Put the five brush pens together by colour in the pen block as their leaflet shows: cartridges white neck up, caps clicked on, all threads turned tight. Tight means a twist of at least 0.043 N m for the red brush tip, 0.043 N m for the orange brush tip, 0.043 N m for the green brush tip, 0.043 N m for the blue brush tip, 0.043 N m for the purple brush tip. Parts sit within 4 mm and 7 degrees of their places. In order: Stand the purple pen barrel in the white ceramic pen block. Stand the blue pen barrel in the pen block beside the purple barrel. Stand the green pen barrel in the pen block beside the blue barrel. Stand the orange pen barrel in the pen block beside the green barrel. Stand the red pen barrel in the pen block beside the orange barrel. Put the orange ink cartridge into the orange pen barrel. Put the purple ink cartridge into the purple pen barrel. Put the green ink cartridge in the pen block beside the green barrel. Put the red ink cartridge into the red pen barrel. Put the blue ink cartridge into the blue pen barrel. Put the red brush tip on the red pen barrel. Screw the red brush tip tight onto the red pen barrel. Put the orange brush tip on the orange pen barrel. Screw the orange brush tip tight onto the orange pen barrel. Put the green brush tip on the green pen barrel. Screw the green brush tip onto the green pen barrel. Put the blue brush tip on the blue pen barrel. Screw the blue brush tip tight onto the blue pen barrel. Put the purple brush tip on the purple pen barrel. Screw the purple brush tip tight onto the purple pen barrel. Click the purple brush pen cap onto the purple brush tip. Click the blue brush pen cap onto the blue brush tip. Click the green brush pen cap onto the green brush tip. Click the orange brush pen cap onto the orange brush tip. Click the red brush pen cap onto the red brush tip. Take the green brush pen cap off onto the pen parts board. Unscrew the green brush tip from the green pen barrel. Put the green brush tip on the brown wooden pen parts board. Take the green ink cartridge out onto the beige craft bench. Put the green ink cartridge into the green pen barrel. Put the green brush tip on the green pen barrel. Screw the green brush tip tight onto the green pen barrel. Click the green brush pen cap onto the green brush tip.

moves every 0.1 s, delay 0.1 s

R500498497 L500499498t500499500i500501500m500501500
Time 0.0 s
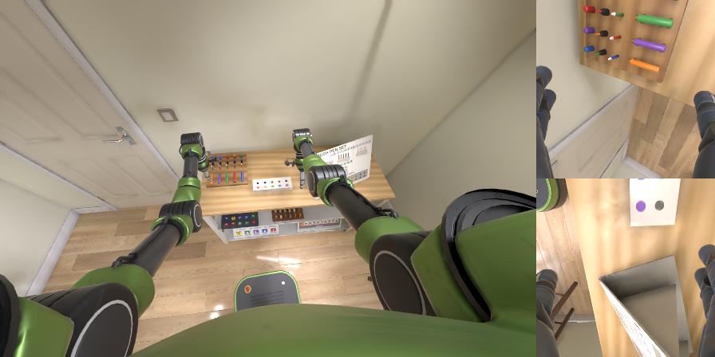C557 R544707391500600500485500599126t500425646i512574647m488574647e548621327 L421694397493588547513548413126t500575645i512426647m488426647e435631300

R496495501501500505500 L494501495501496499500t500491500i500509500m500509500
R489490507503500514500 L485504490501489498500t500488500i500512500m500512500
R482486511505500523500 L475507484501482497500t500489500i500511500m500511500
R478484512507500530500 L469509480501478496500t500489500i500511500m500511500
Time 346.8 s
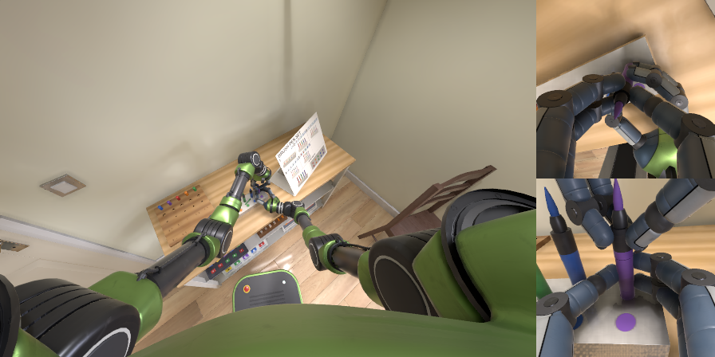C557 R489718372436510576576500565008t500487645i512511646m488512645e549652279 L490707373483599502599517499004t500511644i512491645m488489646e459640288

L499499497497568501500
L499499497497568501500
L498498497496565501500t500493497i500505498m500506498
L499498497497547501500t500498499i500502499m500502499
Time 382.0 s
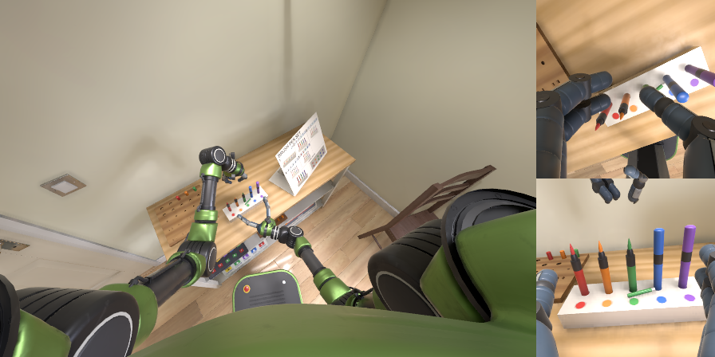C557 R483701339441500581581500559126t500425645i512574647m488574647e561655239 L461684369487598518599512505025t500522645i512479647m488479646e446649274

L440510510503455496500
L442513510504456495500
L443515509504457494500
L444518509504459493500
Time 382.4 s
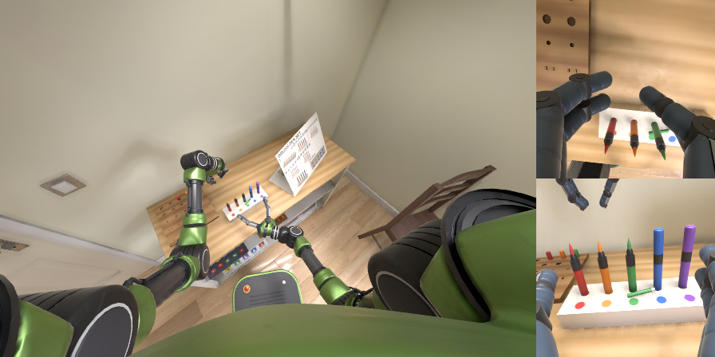C557 R483701339441500581581500559126t500425645i512574647m488574647e561654239 L436687374483598512576505564025t500522645i512479647m488479646e441650272

L444522509504460493500
L443526510503461493500
L444531510502463492500
L447536509500467492500
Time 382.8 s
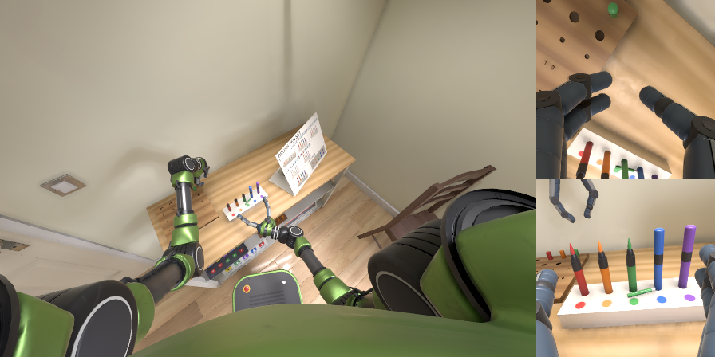C557 R483701339441500581581500559126t500425645i512574647m488574647e562655239 L415695378487599508535497594025t500522645i512479647m488479646e436649273

L454537508497473493500
L462537507494479494500
L475534505491485495500
L487530503490491495500
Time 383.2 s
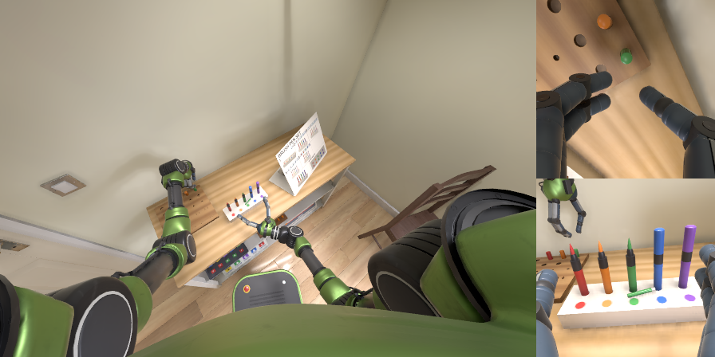C557 R483701339441500581581500559126t500425645i512574647m488574647e562654239 L398708381496600502499498600026t500522645i512479647m488479646e430644281

L496518501493495497500
L499507499
hold
hold
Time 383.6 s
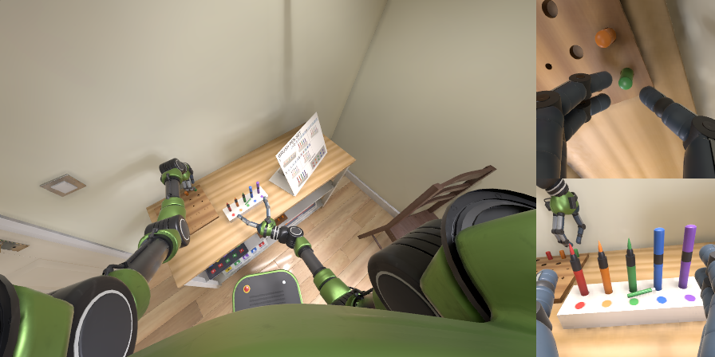C557 R483701339441500581581500559126t500425645i512574647m488574647e562654238 L394716381501600492490508599026t500522645i512479647m488479646e426638290

hold
hold
hold
L501499500
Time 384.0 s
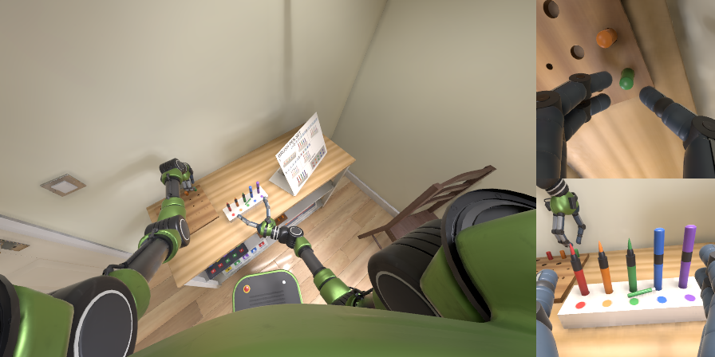C557 R483701339441500581581500559126t500425645i512574647m488574647e562654239 L394716382500600492490508599026t500522645i512479647m488479646e425638290

hold
L502499499
hold
hold
hold
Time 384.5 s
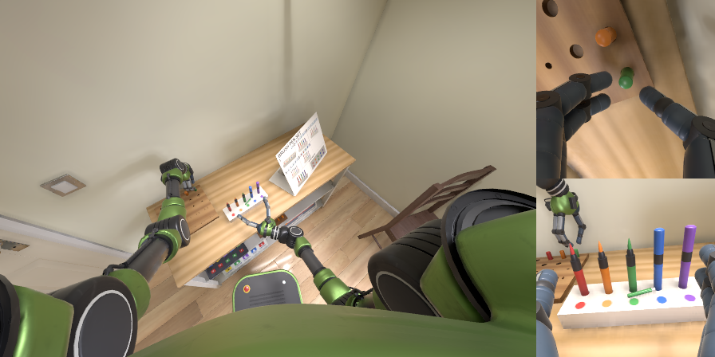C557 R483701339441500581581500559126t500425645i512574647m488574647e562654239 L395716382500600492490508599026t500522645i512479647m488479646e426638290

L501507500
L501514500
L501519500
L501518499501500500500
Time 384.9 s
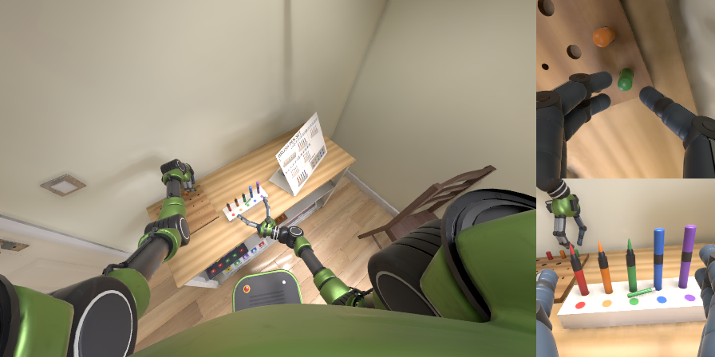C557 R483701339441500581581500559126t500425645i512574647m488574647e562654239 L395719382500600492490508599026t500522645i512479647m488479646e425637291

L500514499
L500509499t500496500i500506499m500503500
L500505499m500504500
Lt500495500i500506499m500504500
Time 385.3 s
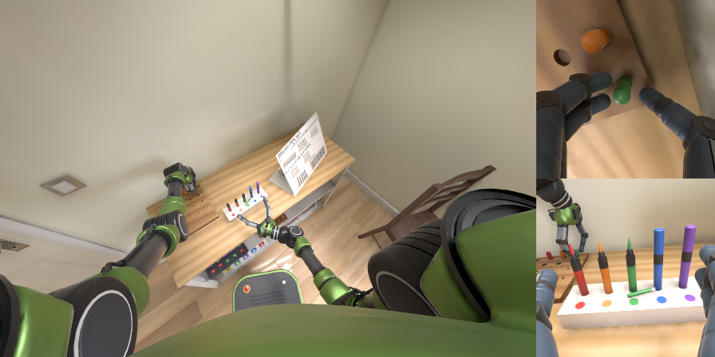C557 R483701339441500581581500559126t500425645i512574647m488574647e562654238 L395724382500600492490508599025t500522645i512479647m488479646e424636293

Lt500495500i500505500m500504500
Lt500495500i500504500m500504500
Lt500495500i500504500m500504500
Lt500495500i500505500m500504500
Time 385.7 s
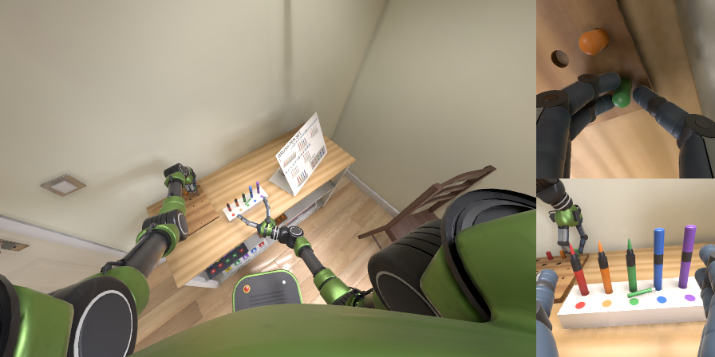C557 R483701339441500581581500559126t500425645i512574647m488574647e562654238 L395725382500600493490507599012t500515645i512487646m488484646e424635293

Lt500495500i500505500m500504500
Lt500501500i500499500m500504500
L501499499t500496498i500503498m500502499
Lt500489495i500509496m500507497
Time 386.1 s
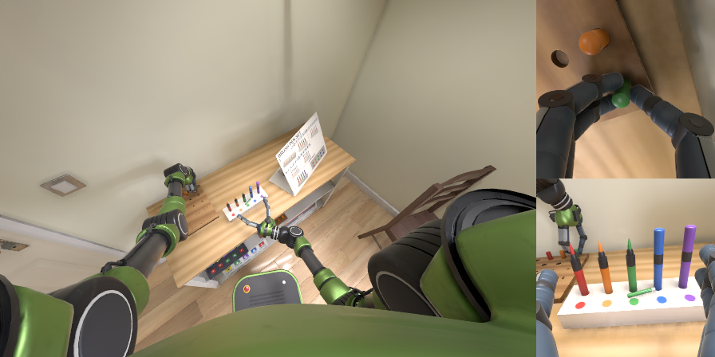C557 R483701339441500581581500559126t500425645i512574647m488574647e562654239 L395725382500600493490507599007t500512646i512489647m488487647e424635293

Lt500486493i500511495m500508496
L501497499t500488494i500510496
L501491499t500489495m500509496
L501483499t500490496
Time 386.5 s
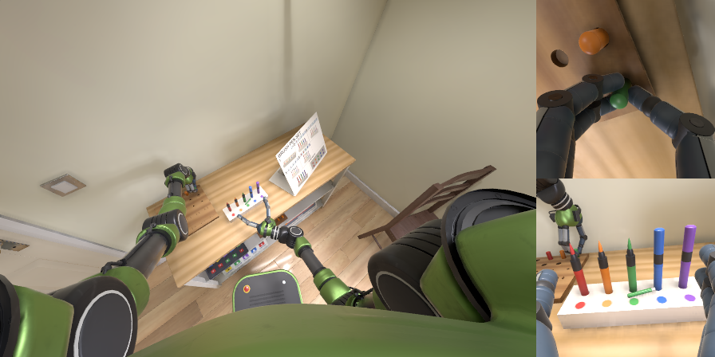C557 R483701339441500581581500559126t500425645i512574647m488574647e562654238 L395725382500600493490507599003t500509644i512490646m488488646e424635293

L504474498500501500500
L509467497500502500500
L520465493500508500500
L530467491499514500500t500488495i500511496m500510496
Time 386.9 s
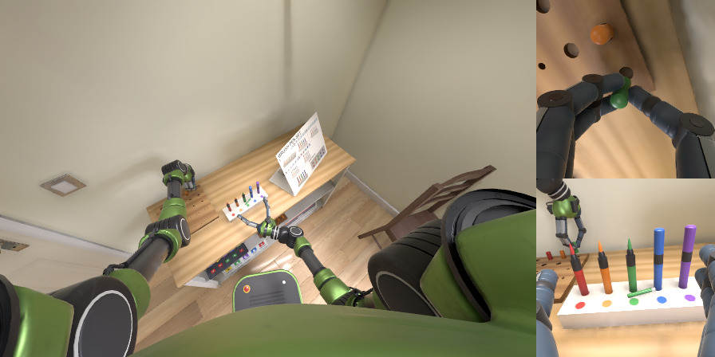C557 R483701339441500581581500559126t500425645i512574647m488574647e562654238 L396717382500600493491507599003t500510644i512490646m488488646e426639289

L541470488499522501500t500486494i500512495m500511495
L546473487498528501500t500485493i500514494m500513495
L548476485498533501500
L547479486498535501500t500485492m500512495
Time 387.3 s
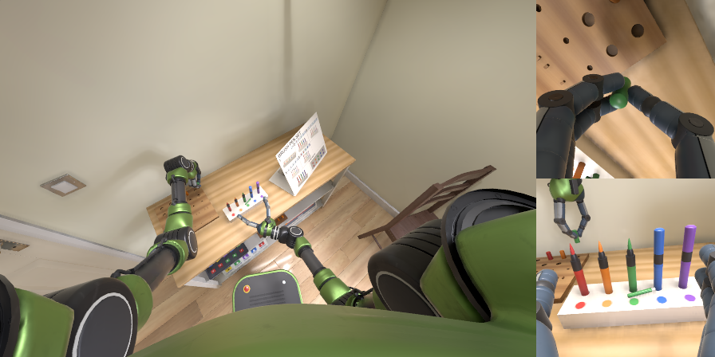C557 R483701339441500581581500559126t500425645i512574647m488574647e562654239 L409706378497600492515508599003t500509644i512490646m488488646e432644282

L546481487499536501500
L544483487498536501500
L543483487498536501500
L542484487498536501500
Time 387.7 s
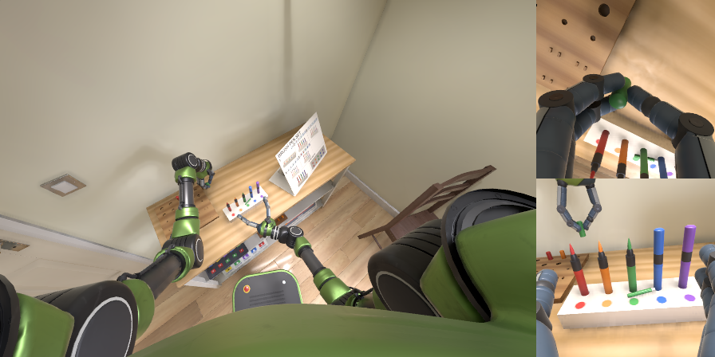C557 R483701339441500581581500559126t500425645i512574647m488574647e562654239 L425699373492599493556510583002t500509644i512491646m488488646e437647278

L542485488498536500500
L543485488498536500500
L545485487498536500500
L546485486498536501500
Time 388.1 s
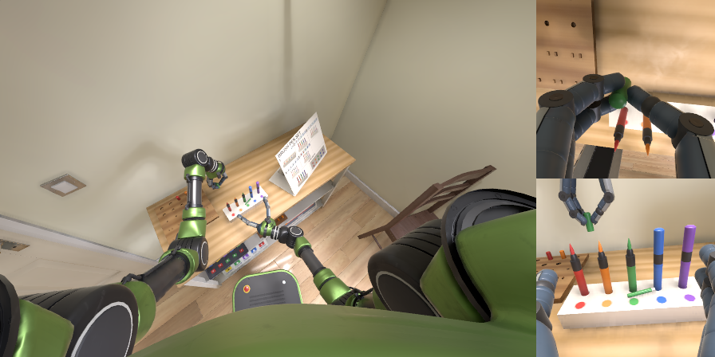C557 R483701339441500581581500559126t500425645i512574647m488574647e561654239 L440693369488599496586513550002t500509644i512491646m488488646e441648277

L549486485498535501500
L550487485499533501500
L547492486499528501500
L541499488499522500500
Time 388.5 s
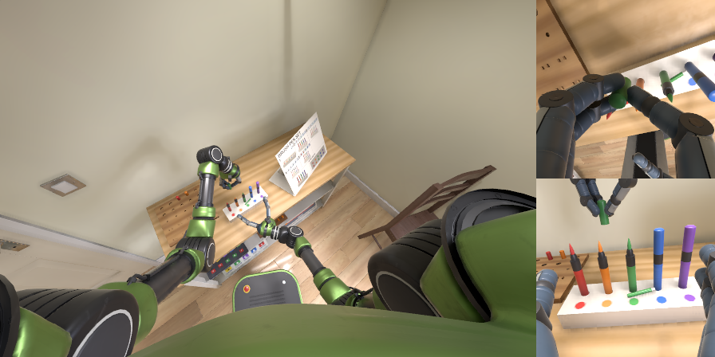C557 R483701339441500581581500559126t500425645i512574647m488574647e561654239 L458688364485599501599515508002t500509644i512491646m488488646e446648277

L532505490499515500500
L524508492499509500500t500490496i500509496m500508497
L513506495499505500500
hold
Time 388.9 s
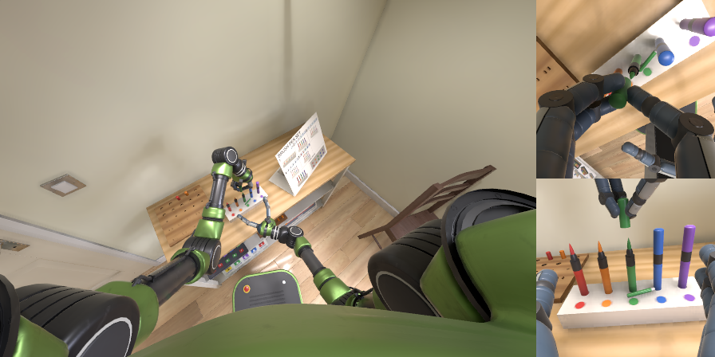C557 R483701339441500581581500559126t500425645i512574647m488574647e561654239 L470689360484599503598516485002t500509644i512491646m488488646e450648277

L501500499
L500500499
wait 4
L499499498
hold
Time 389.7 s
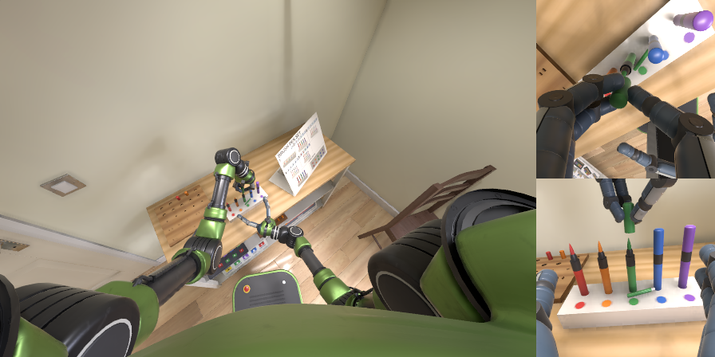C557 R483701339441500581581500559126t500425645i512574647m488574647e561654239 L472690360485599503597516483003t500509644i512490646m488488646e451648277

hold
hold
L498503500
L496506500
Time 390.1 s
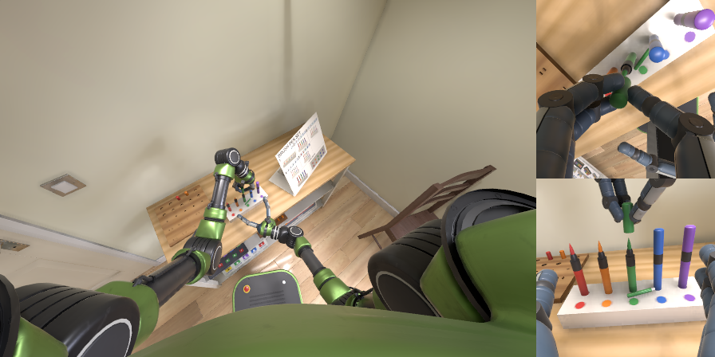C557 R483701339441500581581500559126t500425645i512574647m488574647e561654239 L472690360485599503597516483003t500509644i512490646m488488646e450648277

L496508500
L498509499500500499500
L499509499500500498500
L499510499501500498500
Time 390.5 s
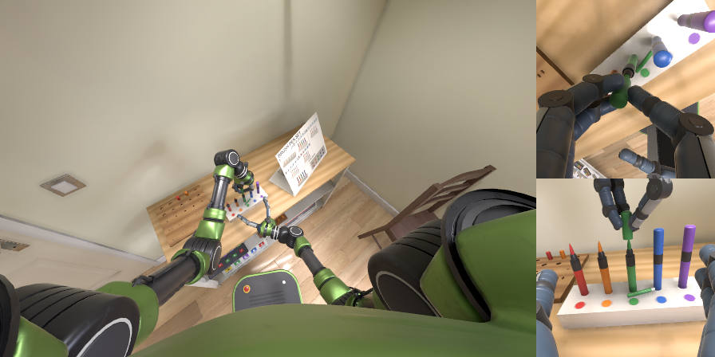C557 R483701339441500581581500559126t500425645i512574647m488574647e561654239 L471693360485599503597515483003t500509644i512490646m488488646e450648277

L499510499501500498500
L499509499
L500508499500500499500
L500508499
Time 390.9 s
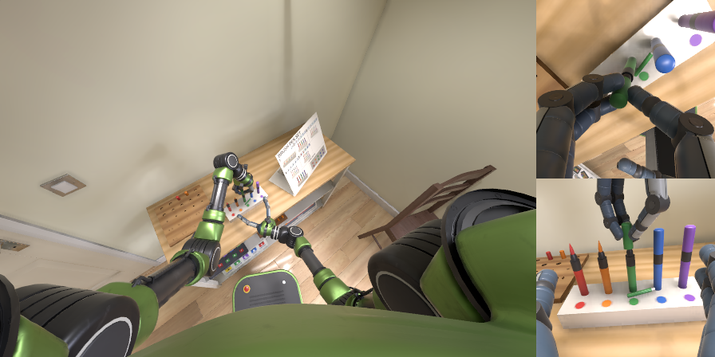C557 R483701339441500581581500559126t500425645i512574647m488574647e561654239 L470697360487599503598513484003t500509644i512490646m488488646e449648276

L500508499
L500507499
L500506499
L500506499
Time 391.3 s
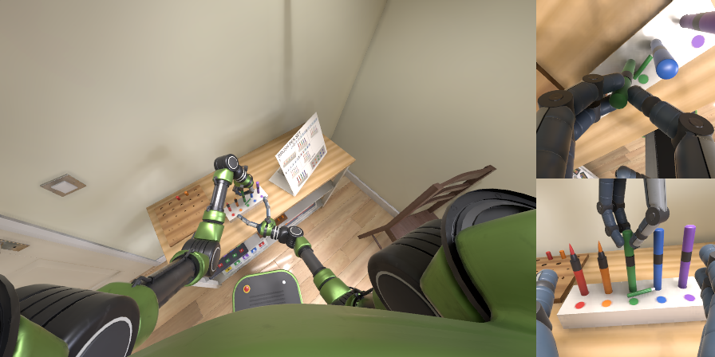C557 R483701339441500581581500559126t500425645i512574647m488574647e561655239 L470700360488599503598513484003t500509644i512490646m488488646e449648276

L500507498t500488494i500511495m500510496
L500507498t500486493i500512495m500511495
L499507498t500485493i500513495m500512495
L499506498
